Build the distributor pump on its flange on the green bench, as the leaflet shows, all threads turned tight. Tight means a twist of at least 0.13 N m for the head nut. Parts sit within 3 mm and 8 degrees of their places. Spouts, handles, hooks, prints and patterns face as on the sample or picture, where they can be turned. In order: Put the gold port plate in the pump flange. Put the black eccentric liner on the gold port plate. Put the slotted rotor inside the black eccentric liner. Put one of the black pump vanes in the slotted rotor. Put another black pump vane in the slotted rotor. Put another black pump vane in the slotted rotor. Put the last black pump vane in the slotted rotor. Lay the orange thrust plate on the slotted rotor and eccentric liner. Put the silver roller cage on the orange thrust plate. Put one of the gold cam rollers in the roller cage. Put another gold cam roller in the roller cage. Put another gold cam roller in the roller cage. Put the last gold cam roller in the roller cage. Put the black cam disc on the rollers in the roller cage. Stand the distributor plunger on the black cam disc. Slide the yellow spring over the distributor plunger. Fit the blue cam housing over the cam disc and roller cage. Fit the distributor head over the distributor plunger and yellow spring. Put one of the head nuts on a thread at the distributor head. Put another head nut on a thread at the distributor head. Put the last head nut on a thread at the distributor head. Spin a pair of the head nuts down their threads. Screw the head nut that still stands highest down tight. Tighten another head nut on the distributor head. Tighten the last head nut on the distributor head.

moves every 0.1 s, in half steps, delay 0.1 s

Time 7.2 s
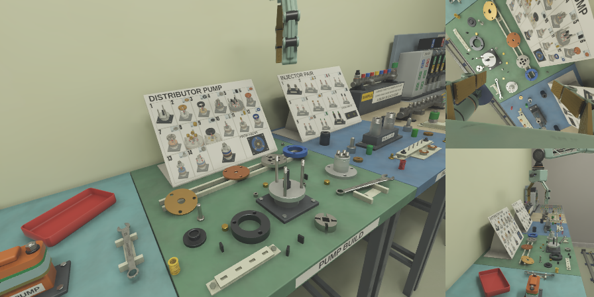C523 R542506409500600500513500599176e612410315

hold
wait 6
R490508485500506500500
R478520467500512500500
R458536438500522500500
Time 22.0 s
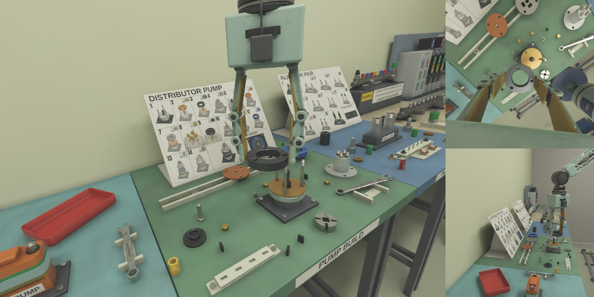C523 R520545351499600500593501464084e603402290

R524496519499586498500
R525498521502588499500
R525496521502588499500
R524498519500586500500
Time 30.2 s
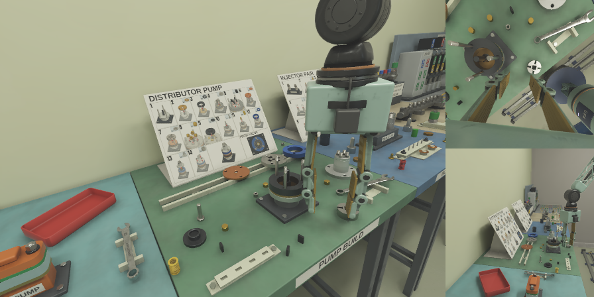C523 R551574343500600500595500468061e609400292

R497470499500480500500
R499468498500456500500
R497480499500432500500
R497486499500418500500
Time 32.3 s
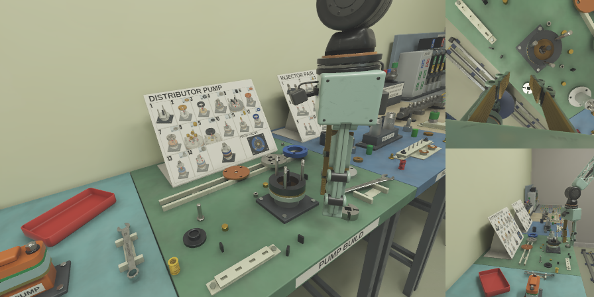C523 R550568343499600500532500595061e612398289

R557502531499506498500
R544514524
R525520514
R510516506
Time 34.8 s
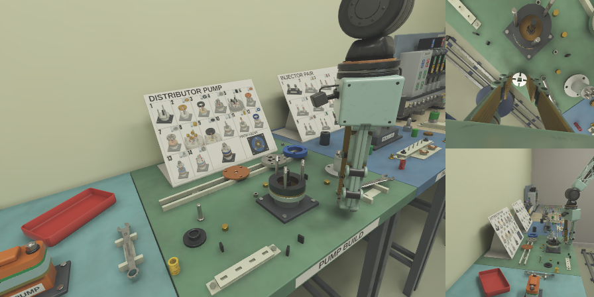C523 R561570349500600500535500594041e617397293

R473398512500518500500
R454412520499530498500
R433428531499542498500
R412458540500554500500
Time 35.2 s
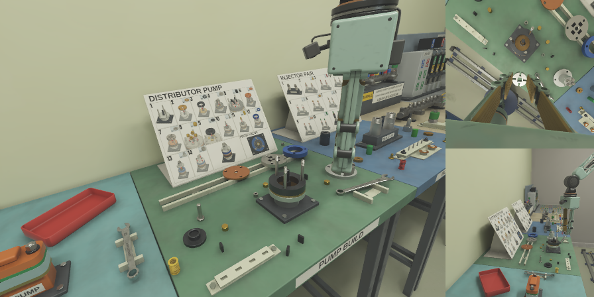C523 R556548351500600501548499588041e623393285

R402486545501562502500
R409508542501558502500
R427524534502546504500
R457538521502526504500
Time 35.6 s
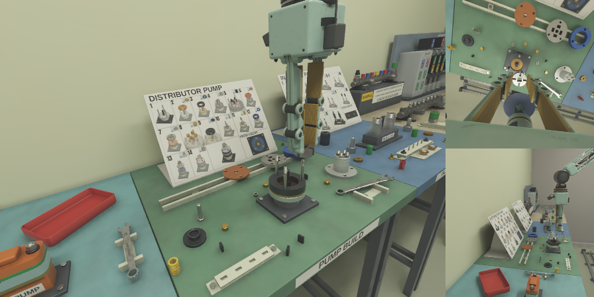C523 R538543360502600500579499562041e612399292

R480548509503512505500
R496540502
R500526500
hold
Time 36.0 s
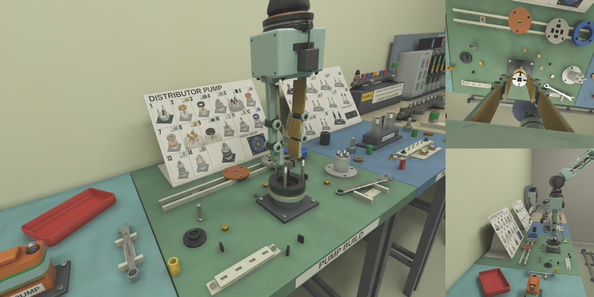C523 R532552363500600500586499551041e606403296

R500504500
hold
R500500500
R500502500
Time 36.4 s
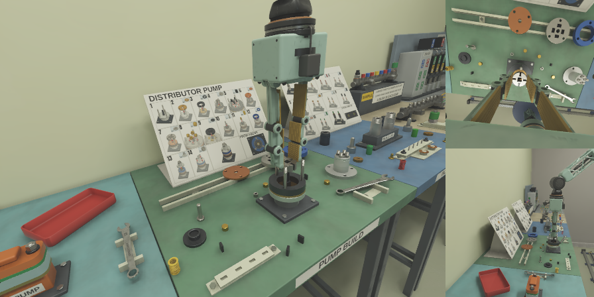C523 R532553363500600501586500551041e606404297

R500512500
R500522500
R500534500
R502538499
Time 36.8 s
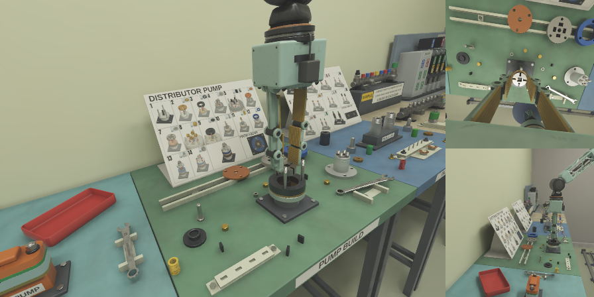C523 R532556363500600501586500551041e605404297

R500532500
R502522499
R500512500
R500512500
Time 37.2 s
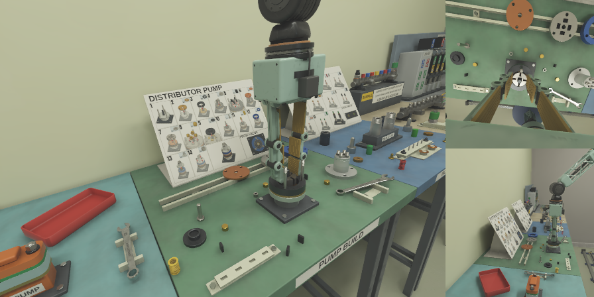C523 R532563363500600501586500551041e602406300

hold
R500502500
hold
hold
R500500500499500498510
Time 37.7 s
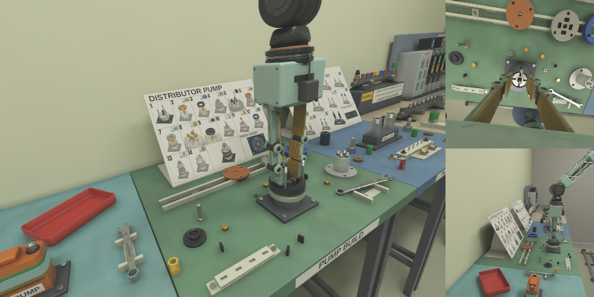C523 R532564363500600501586500551041e602407300

R500500500500500500508
hold
hold
hold
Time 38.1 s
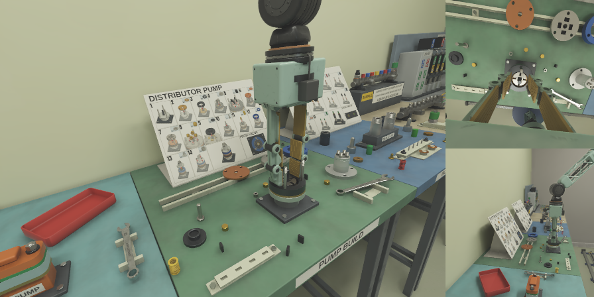C523 R532564363500600501586500551050e602407300

hold
hold
R500478500
R500454500
R500432500
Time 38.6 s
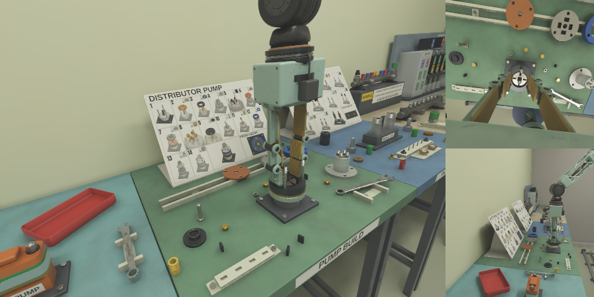C523 R532563363500600501586500551049e602407300

R496430497500496500500
R483446484501480502500
R463466468505460504500
R441486448508436507500
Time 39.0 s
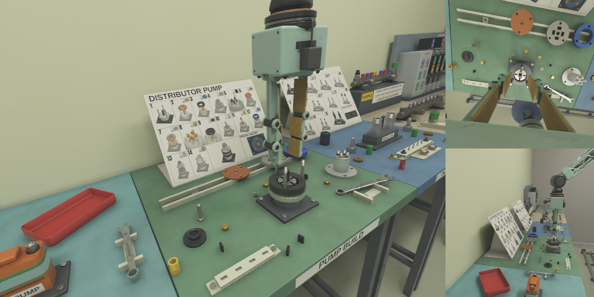C523 R531549361499600501583500556050e607402294

R424496434510418510480
R420504431508416514500
R425508436504422516500
R430510440502426517500
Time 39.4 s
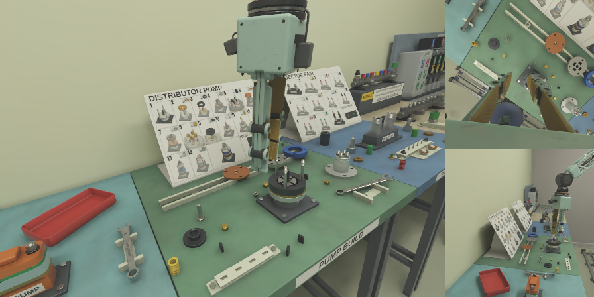C523 R516547349491599505543499590048e605400287

R433516443500428516500
R434524444497430515500
R438530447495434516500
R442540451495440516500
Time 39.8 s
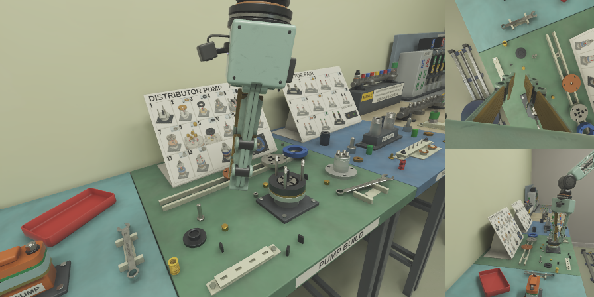C523 R502551337481598499492499600030e600402285

R450554457494446514500
R463568468494460510500
R476574481495474507500
R491556491496488505500
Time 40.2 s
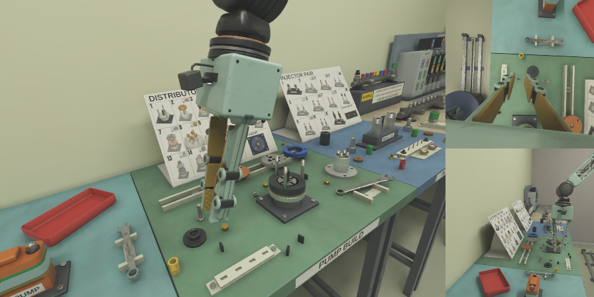C523 R491561328476596488455500589030e591408289

R497534499497496504500
R502514499
hold
hold
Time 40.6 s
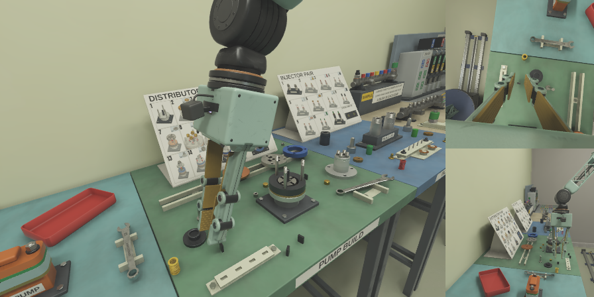C523 R490570327475596485449500586030e587412292

hold
hold
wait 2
R499518503500502500500
R499536503500504500500
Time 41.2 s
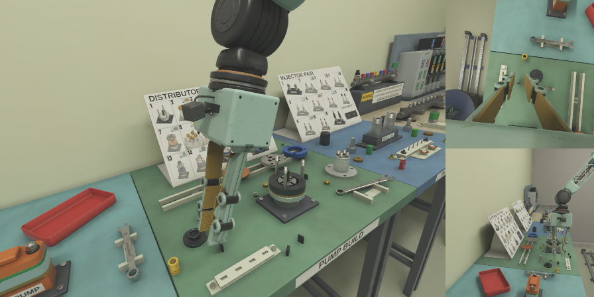C523 R490570327475596485450500586030e587412292

R501544502500504500500
R502534499500502500470
R501520502
R500508500
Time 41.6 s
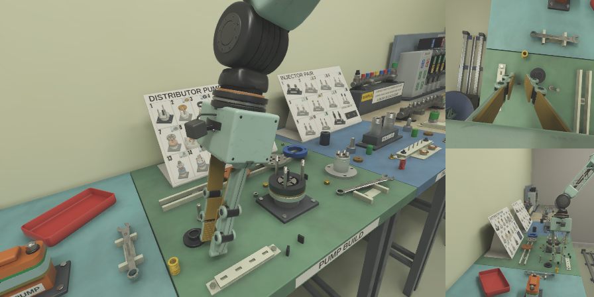C523 R490577327475596486452500587030e584415294

hold
hold
hold
hold
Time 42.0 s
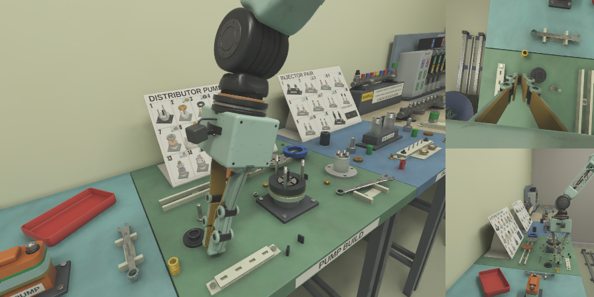C523 R490578327475596486452500587010e583415294

hold
hold
hold
R502478504
R509454509501500497500
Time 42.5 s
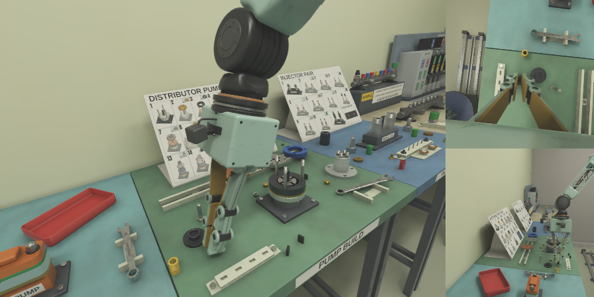C523 R490578327475596486452500587010e583415294

R529430530500500491500
R549426553499498485500
R566426573498498479500
R578432583498498474500
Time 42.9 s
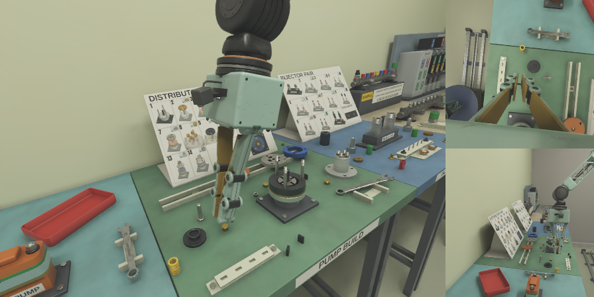C523 R497563335481597486451503587010e590410293

R582440590498498471500
R586444593498496471500
R580454587499496473500
R570468576500498475500
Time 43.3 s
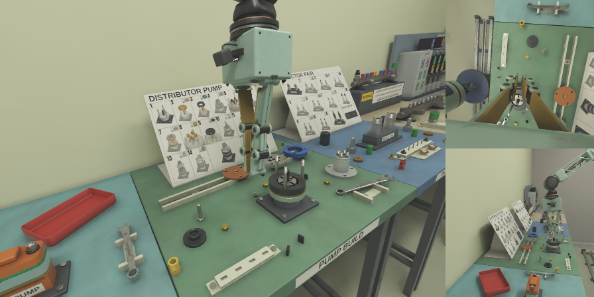C523 R515550353497599483451513586010e596410300

R550492555502498478500
R532518535500498484500
R516548517
R506566506
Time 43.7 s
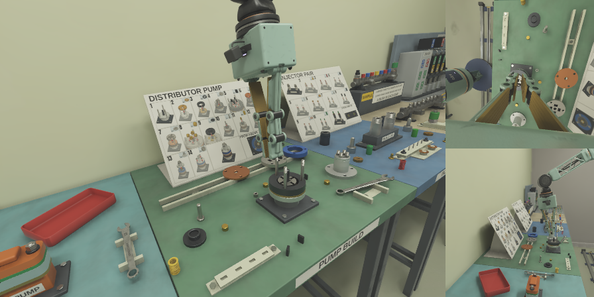C523 R524550363508598483452519586010e596413307

R500558500
R500532500503500501500
R500512500
R500504500
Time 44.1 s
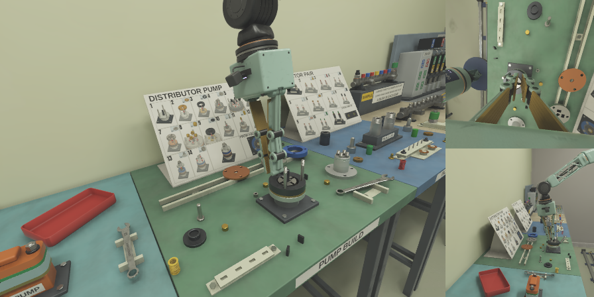C523 R525560364510598483452519586010e592417310

hold
hold
R502506499
R502510499
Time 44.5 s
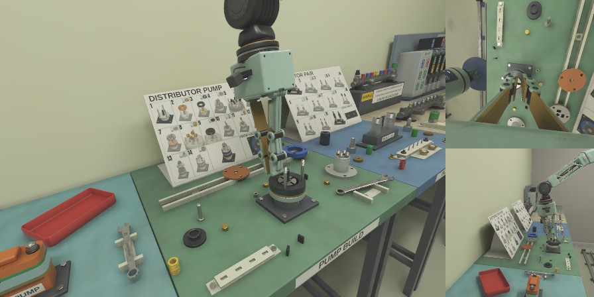C523 R525560364509598483452519586010e592417310

R503510501502500499500
R504506503
R503504501
R501504502
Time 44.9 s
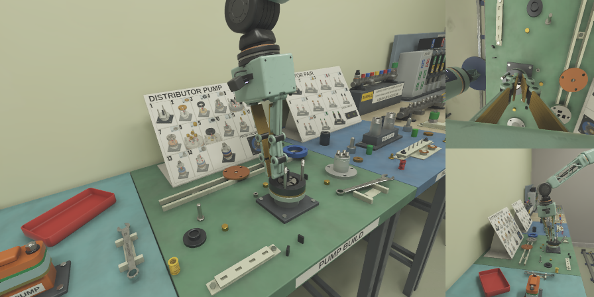C523 R525562364510598484452519586010e592417310

R500504500
R498504501
R498502501
R498502501
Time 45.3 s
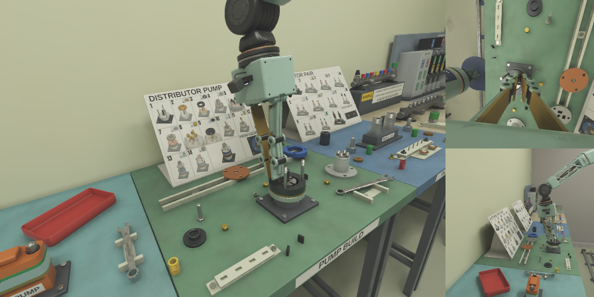C523 R525563364510598484452519586010e592418310

hold
R501502502
hold
hold
hold
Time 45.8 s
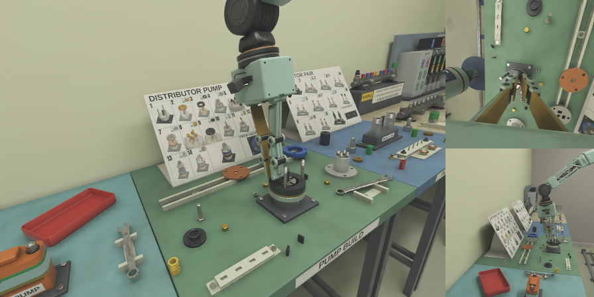C523 R525563364510598484452519586010e591418310

R500500500500500500510
hold
hold
hold
hold
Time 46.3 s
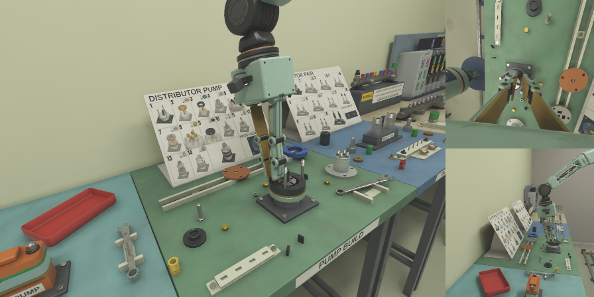C523 R525563364510598484452519586020e591418310

hold
hold
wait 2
R500478500
R500452500
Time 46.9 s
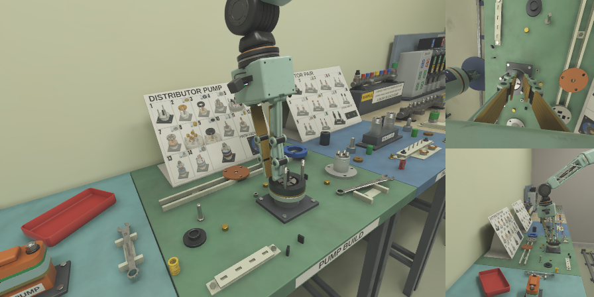C523 R525563364510598484452519586020e591418310

R502432499
R502432495500506500500
R503446471503530501500
R506462447508556502503
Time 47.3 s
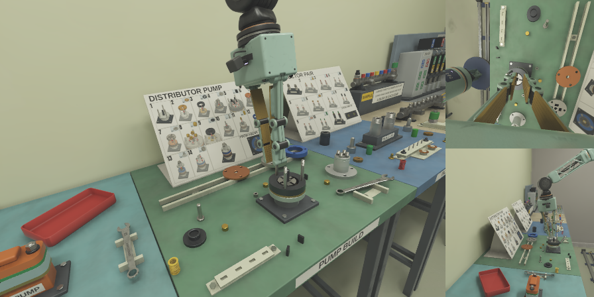C523 R525551364509598484453518587020e595414307

R510482434511568503500
R512496433510572502500
R512504433510572502500
R510514434511568499500
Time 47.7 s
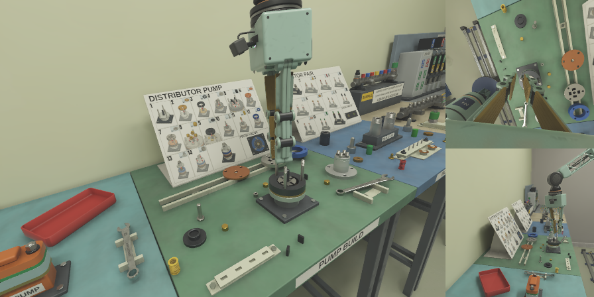C523 R527546352501599489496511599023e604404295

R510524438510566497500
R508538443507562496500
R508554451505552497500
R507568462505540497500
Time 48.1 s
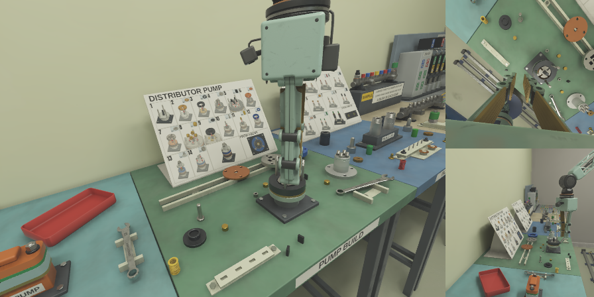C523 R529551338499600497543503590023e608399285

R504580478503526496500
R501576486499514498500
R502556495498506501500
R502532499
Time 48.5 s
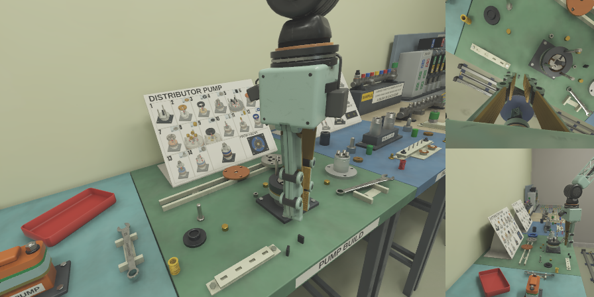C523 R529567333501600500562499579023e601402285

hold
R498504501500500500500
hold
hold
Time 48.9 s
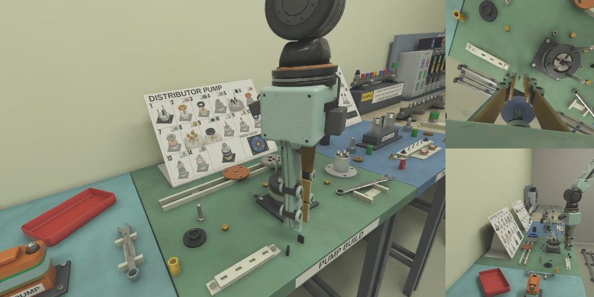C523 R530571332500600500562500578023e599403287

hold
hold
hold
R500518500500510500500
R501534502500518500500
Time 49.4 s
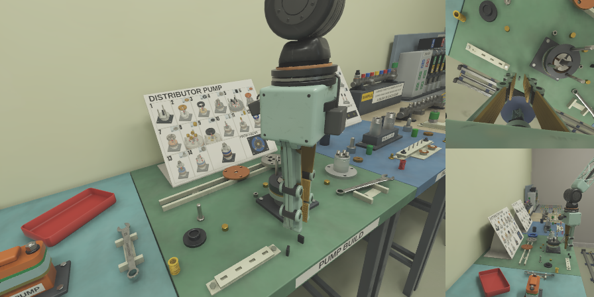C523 R529571332500600500562500578023e599403287

R501542502500516500500
R503532501501508502477
R500520500
hold
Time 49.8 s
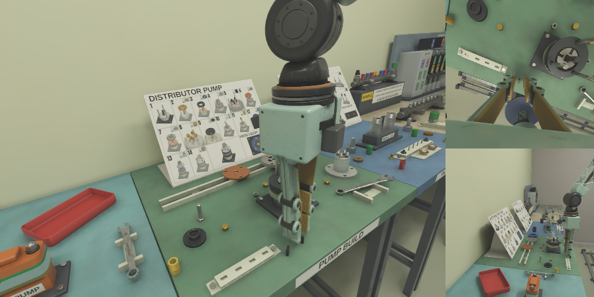C523 R530578333500600500570500572023e596406289

hold
hold
hold
hold
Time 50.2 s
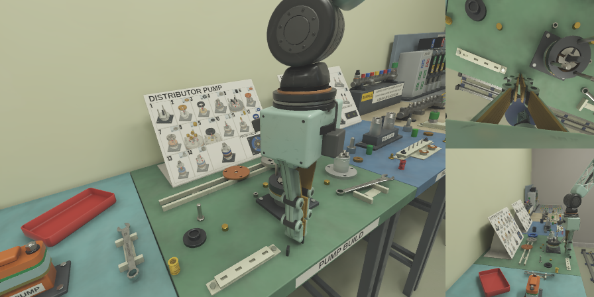C523 R530579333500600500570500572003e595406289

hold
hold
hold
R500480500
R501456502500502500500
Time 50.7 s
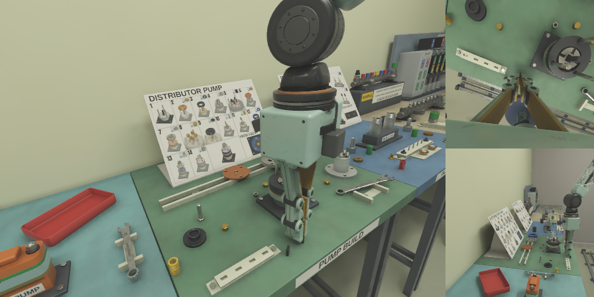C523 R530579333500600500570500572003e595406289

R503424505501508497500
R503408514501520497500
R505398527502542495500
R508404541504562491500
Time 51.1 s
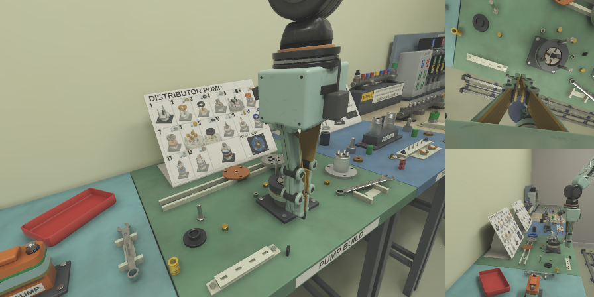C523 R530562334500600501577499564003e603401285

R509428552504576486500
R512450557504582486500
R512468561501590486500
R513480563501594486500
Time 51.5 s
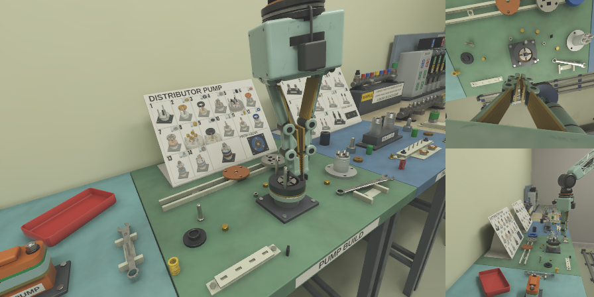C523 R533548345508600501599492514003e606399285

R512492566499596485500
R514494565496598484500
R514500565495598487500
R512508561492594489500
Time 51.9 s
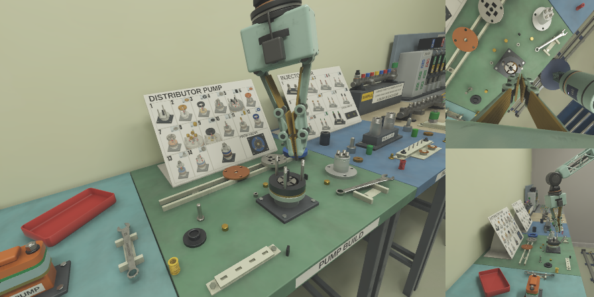C523 R536545358516598489583481447003e602406297

R512520548494572492500
R507534530495544496500
R504552512499520498500
R500564504
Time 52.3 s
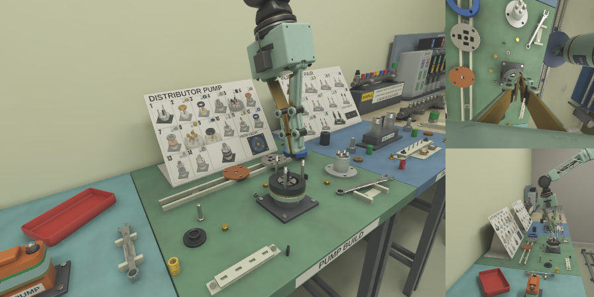C523 R538550367513597478551474418003e600413310

R500560500
R500538500503500501500
R500516500
hold
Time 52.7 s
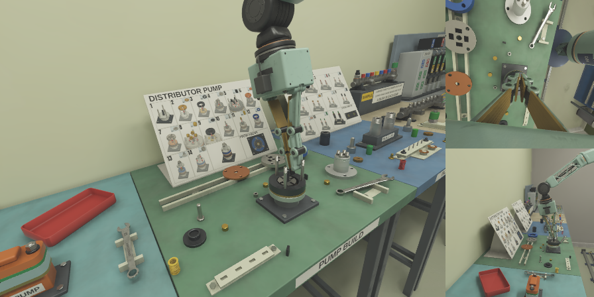C523 R538560367513597478550474417003e597416314

hold
hold
R499504498500502500500
R499508498
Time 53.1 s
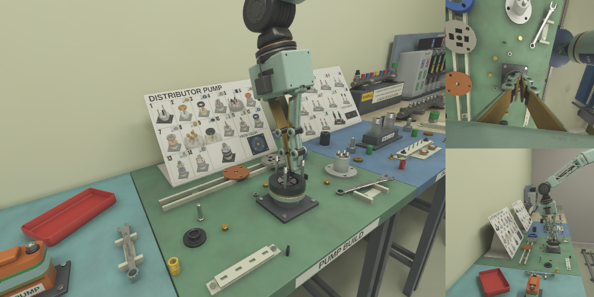C523 R538561367513597479550475417003e597416313

R500512500500502500500
R500510500
R500506500
R499502503
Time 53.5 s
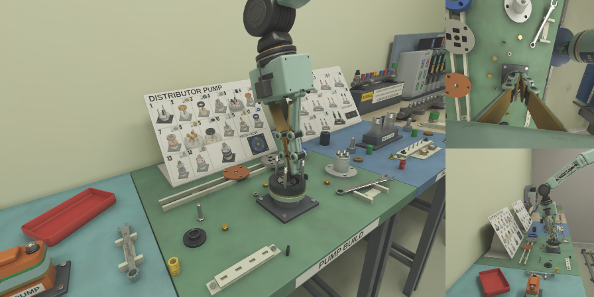C523 R538563367513597478549475416003e597417314

hold
R497500504
R497500504
R499502503
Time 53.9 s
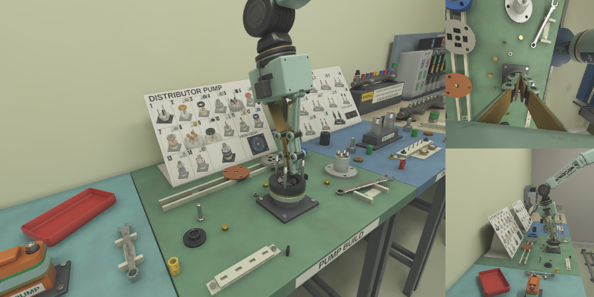C523 R537563367512597478549475416003e596417314

hold
R499502498
R498502496
hold
